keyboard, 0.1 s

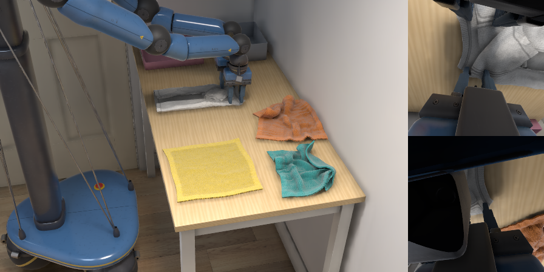R 114 1071 1673, -4 100 -1, 98 4 17, 32. L 87 1072 1781, -5 100 0, -98 -5 -17, 32. Base. Camera 1093, 0 60 80, 100 0 0

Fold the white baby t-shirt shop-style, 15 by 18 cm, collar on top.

R> f2 L> f3
